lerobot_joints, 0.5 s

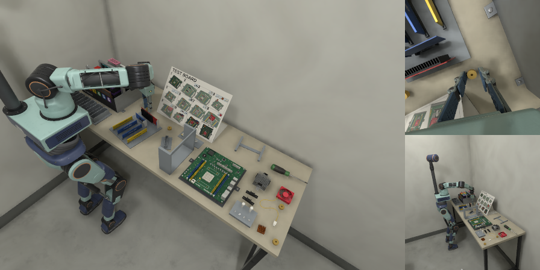R joints 56 81 65 106 -88 63 -117, 492 -70 26, 0 0 -100, 26 97 0, 36. Torso joints 406. Base. Camera -302 -895 1009, 61 31 -73, 55 -83 11
{"j1.pos": 55.6, "j2.pos": 81.1, "j3.pos": 64.5, "j4.pos": 105.8, "j5.pos": -87.7, "j6.pos": 63.4, "j7.pos": -117.3, "grip.pos": 26, "t1.pos": 405.9, "forward.pos": 0.0, "left.pos": 0.0, "turn_left.pos": 0.0}

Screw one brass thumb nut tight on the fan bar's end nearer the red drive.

{"j1.pos": 55.6, "j2.pos": 81.1, "j3.pos": 64.5, "j4.pos": 105.8, "j5.pos": -87.7, "j6.pos": 63.4, "j7.pos": -117.4, "grip.pos": 12, "t1.pos": 405.9, "forward.pos": 0.0, "left.pos": -0.1, "turn_left.pos": 0.0}
